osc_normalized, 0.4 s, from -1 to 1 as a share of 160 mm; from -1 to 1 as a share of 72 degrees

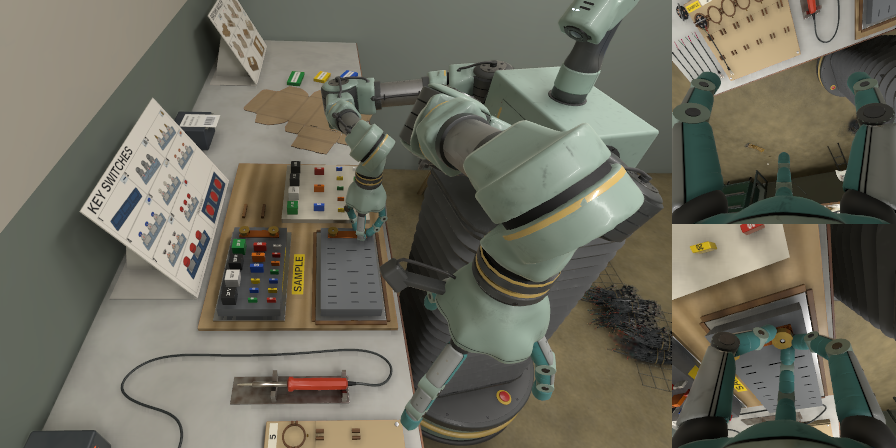R 385 -51 63, 0 1 -100, -54 84 0, 18, tips 0 -18 146, 6 15 144, -12 12 146. L 430 439 353, 0 0 -100, 0 -100 0, 142, tips 0 82 147, 71 -41 147, -71 -41 147. Base. Camera 617 605 754, -17 -69 -70, -98 21 4

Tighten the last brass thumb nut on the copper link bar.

[-0.004, 0.003, -0.001, 0.000, 0.000, 0.004, 1.00, -0.006, 0.011, -0.002, 0.031, -0.063, 0.007, 0.038, 0.085, 0.027, 0.004, -0.004, 0.000, 0.000, 0.000, 0.000, -1.00, 0.000, 0.000, 0.000, 0.000, 0.000, 0.000, 0.000, 0.000, 0.000, 0.000, 0.000, 0.000]
